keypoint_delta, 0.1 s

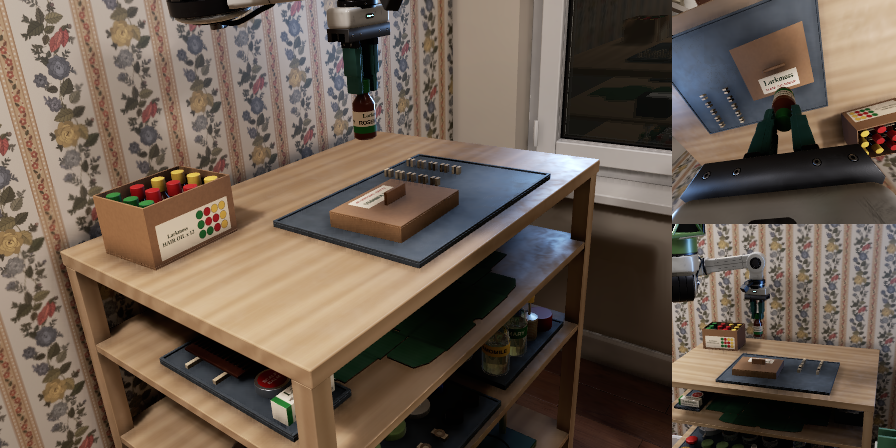R 30 176 1019, 0 100 0, -72 0 -70, 23. Base. Camera 412, -3 38 92, 100 8 0

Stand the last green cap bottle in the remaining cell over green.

R446500486483501484515501515 B500500500
